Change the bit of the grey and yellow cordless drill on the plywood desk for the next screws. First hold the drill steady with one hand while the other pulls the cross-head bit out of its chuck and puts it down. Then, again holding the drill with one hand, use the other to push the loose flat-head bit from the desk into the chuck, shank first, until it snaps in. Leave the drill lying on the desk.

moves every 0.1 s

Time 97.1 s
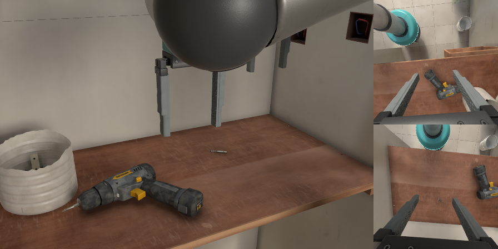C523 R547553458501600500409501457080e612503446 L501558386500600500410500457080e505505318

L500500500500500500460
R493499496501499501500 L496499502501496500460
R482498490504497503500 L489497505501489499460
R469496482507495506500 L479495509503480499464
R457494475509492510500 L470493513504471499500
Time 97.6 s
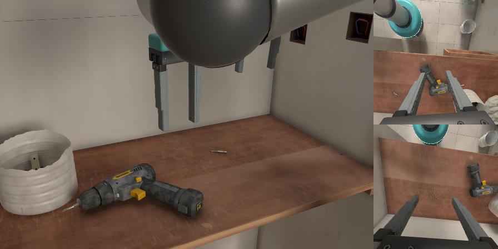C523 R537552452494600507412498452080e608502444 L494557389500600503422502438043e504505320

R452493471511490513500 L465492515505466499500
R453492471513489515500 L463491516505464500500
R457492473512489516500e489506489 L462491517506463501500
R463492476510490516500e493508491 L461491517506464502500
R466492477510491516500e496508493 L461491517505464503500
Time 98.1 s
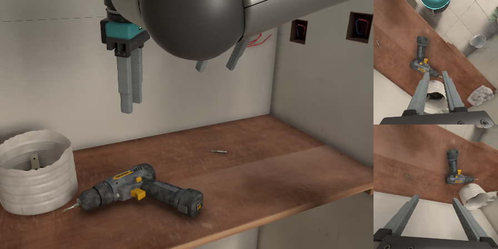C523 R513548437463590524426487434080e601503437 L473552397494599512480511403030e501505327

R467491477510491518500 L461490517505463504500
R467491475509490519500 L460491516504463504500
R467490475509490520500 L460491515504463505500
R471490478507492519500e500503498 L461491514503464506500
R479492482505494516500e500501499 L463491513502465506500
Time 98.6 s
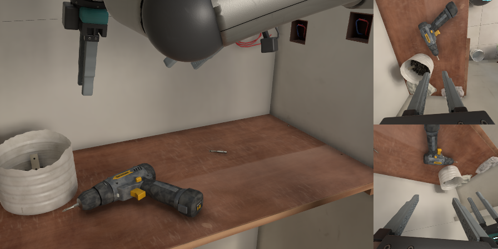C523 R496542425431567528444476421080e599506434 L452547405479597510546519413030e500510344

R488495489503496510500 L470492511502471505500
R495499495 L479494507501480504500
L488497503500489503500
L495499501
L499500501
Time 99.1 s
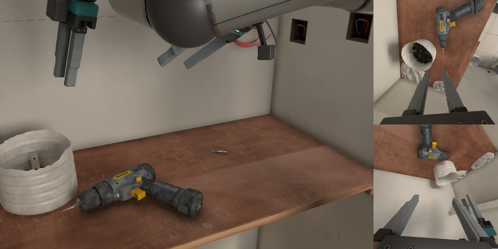C523 R494542422427562527448474419080e599507434 L444545408473596504566522429030e500508355

hold
hold
R500501500 L500502500
R500505500e500505501 L500505500e500506499
R500510500e500510501 L500510500e500511499
R500514500e500515501 L500514500e500515499
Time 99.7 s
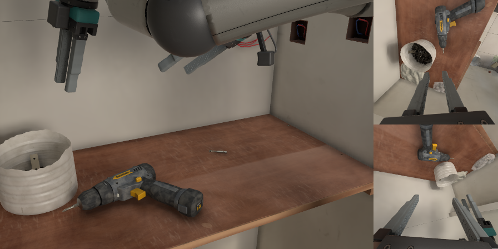C523 R494545422427562527448474419080e599509434 L444548408472596504566522428030e500511355

R500517501e501518500 L500517500e500518499
R500522500e501521500 L500522500e501522500
R500526500e501523499 L500526500e501524499
R500527500e501524499 L500527500e501524499
R500522500e501522500 L500522500e500521499
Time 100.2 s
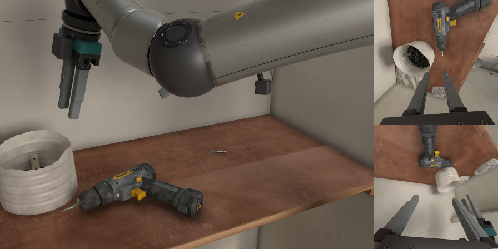C523 R494558422427562527448474419080e600521434 L444561408472596504566522428030e500523355

R500519500e500520500 L500520500e500520499
R500520500e500520500 L500520500e500521500
R500521500e500520500 L500521500e500521500
R500521500e500521500 L500521500e500521500
R500519500e500520500 L500519500e500521500
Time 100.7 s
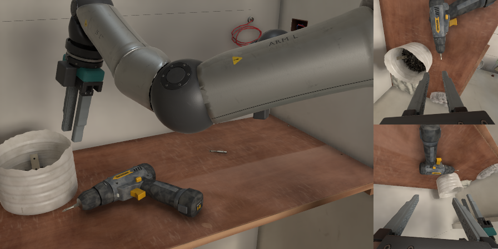C523 R494570423427562527448474419080e600533434 L444573408472596504566522428030e500534355

R500520500e500521500 L500520500e500521500
R500521500e500521500 L500521500e500521499
R500522500e500522500 L500522500e500521499
R500522500e500522500 L500522500e500522500
R500521500e500522500 L500521500e500522500
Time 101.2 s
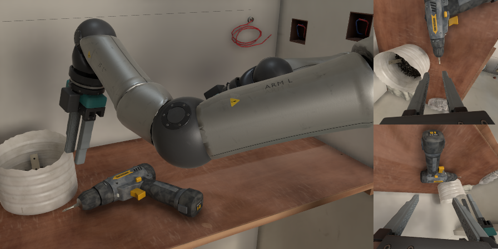C523 R494582423427562527448474419080e600545434 L444585408472596504566522428030e500546355

R500522500e500522500 L500522500e500522500
R500522500e500522500 L500522500e500522500
R500522500e500522500 L500522500e500522500
R500522500e500522500 L500522500e500523500
R500521500e500521500 L500521500e500522500
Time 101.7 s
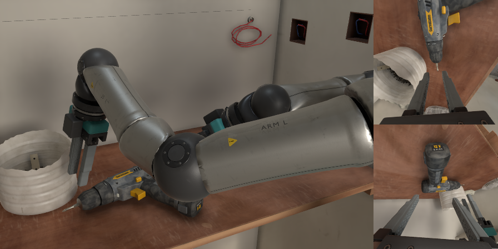C523 R494594423427562527448474419080e600557434 L444597408472596504566522428030e500558355

R500521500e500521500 L500521500e500522500
R500520500e500521500 L500520500e500521500
R500517500e500519501 L500517500e500519500
R500512500e500514501 L500512500e499515501
R500507500e500508500 L500506500e500509500
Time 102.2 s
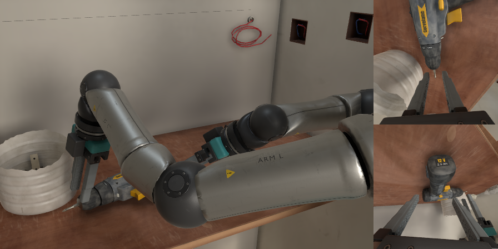C523 R494603423427562527448474419080e599568434 L444606408472596504566522428030e500569355

L500502500
hold
hold
hold
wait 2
Le497492494
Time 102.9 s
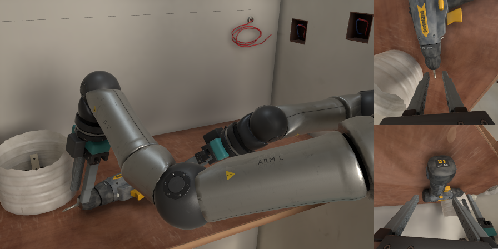C523 R494603423427562527448474419080e599568434 L444606408472596504566522428030e500570355

Le495486490
Le495484489
Le495484492
L500501500e496485493
Le497486494
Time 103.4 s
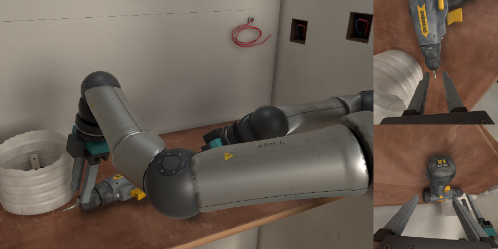C523 R494603423427562527448474419080e599568434 L444606408472596504566522428030e497561350

Le497486495
Le498487495
Le498488497
Le498486498
Le499488497
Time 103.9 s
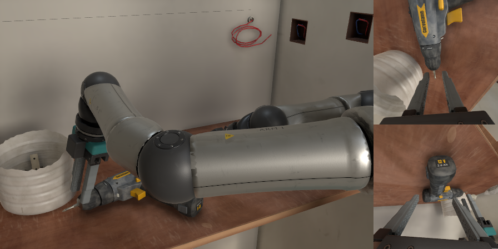C523 R494603423427562527448474419080e599568434 L444606408472596504566522428030e496554349

Le499490498
L501500500e499488498
Le499487498
Le499488499
Le499490499
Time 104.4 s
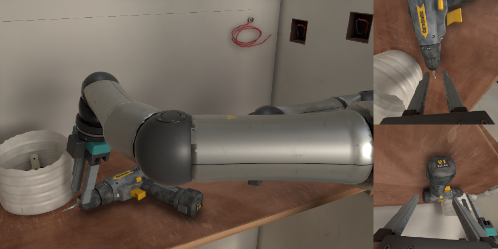C523 R494603423427562527448474419080e599568434 L444606408472596504566523429030e495548348

Re500500500 Le500490500
Re500500500 Le500489501
L500500500e501488501
Le501488501
Le501490501
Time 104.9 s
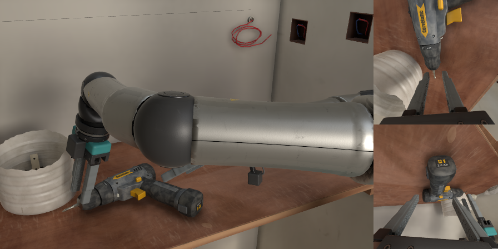C523 R494603423427562527448474419080e599568434 L444606408472596504566523429030e495541348

L500500499e501489501
Le501487503
Le502486503
hold
hold
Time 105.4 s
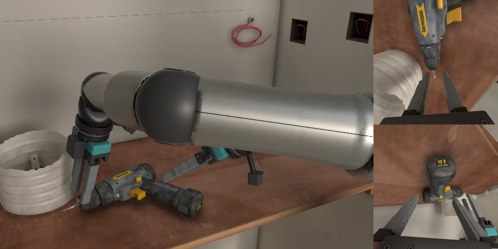C523 R494603423427562527448474419080e599568434 L444606408472596505566523429030e496536349

R499502500 L500501500500500499486
R494510498500499501500
R489519496499499501483 L499501500
R489521496 L495505500500499500500
R491519497499499500500 L491510501500498500500
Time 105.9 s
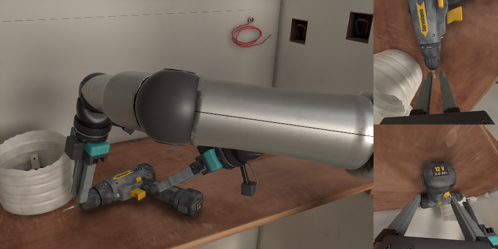C523 R490610421426562526449473419068e598571431 L443607408473596505567522429016e496536350

R494517496 L491512501
R497514497500500500460 L493512500e499509506
R499508497500500501460 L495511500e499511503
R500502500500500501460 L497510500
R500500499500500500460 L499506500
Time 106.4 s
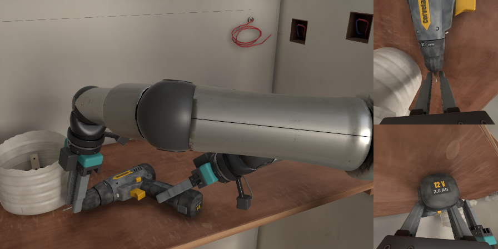C523 R489616420425561526449472418046e597574428 L440613408473596504568522430016e496540354

R500500499500500500490
R500500499500499500490
R500500499500499500490 L500500500500499500484
hold
hold
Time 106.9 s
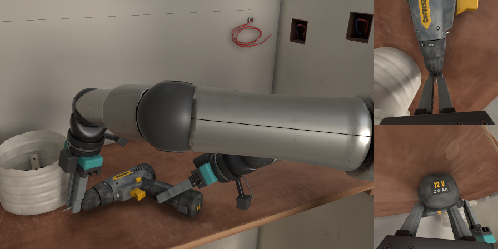C523 R489616420426562526449473418045e597573428 L439614408473596504568522430006e496541354

L500500500
hold
hold
R501500501 L497500497
R503500502 L494500494
R503500503 L491500491
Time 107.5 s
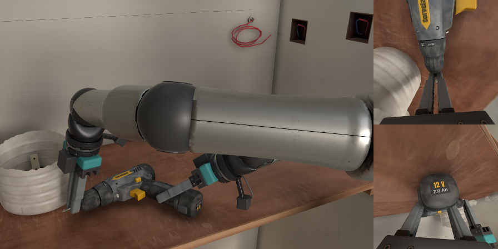C523 R488616420425561525450472418045e597573428 L439614408474597504568521430006e496541354

R504500504 L487500490
R503500503 L489501491
R500500500 L493500494
R499500499 L496500496
R498500498
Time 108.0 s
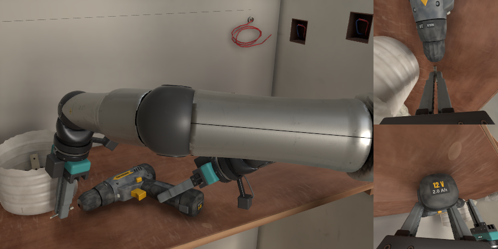C523 R489616420425561525450473418045e597573429 L435614404473596504568522430005e496542353

hold
hold
hold
L508501489495500495500
L517502479489500490500
